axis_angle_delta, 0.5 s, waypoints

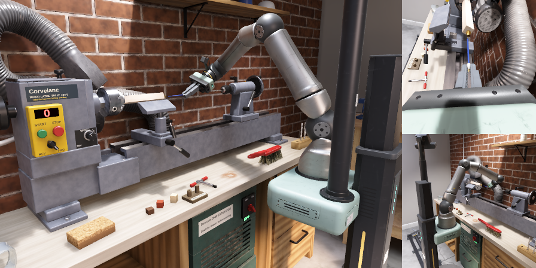R 599 99 332, 18 84 -51, 95 -2 31, 6. Base. Camera -320 955 451, 68 -70 -23, -72 -69 -1

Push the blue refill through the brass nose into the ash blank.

position: 0.5 4.4 -0.1; rotation: 0.26 0.36 0.89 1.1; gripper: 0.0
base: 0.0 0.0 0.0
